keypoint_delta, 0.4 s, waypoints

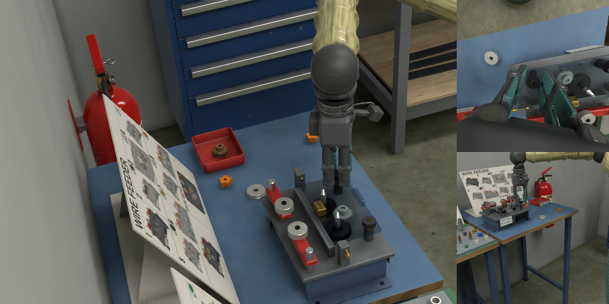R 117 878 1051, 0 100 0, -20 0 -98, 32. Camera 1009, -7 61 79, 99 11 0

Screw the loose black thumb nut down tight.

R500499500458501492541501510
